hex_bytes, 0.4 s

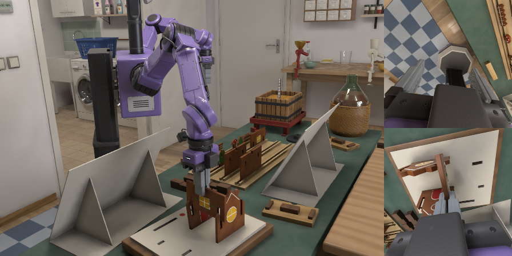R 9 454 902, 0 100 1, -69 0 -72, 8. L 58 315 1879, 0 100 -1, 19 -1 -98, 94. Camera 625, -1 29 96, 100 4 0

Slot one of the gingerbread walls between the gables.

7FB7FA931800800800EA6800800800800800800000
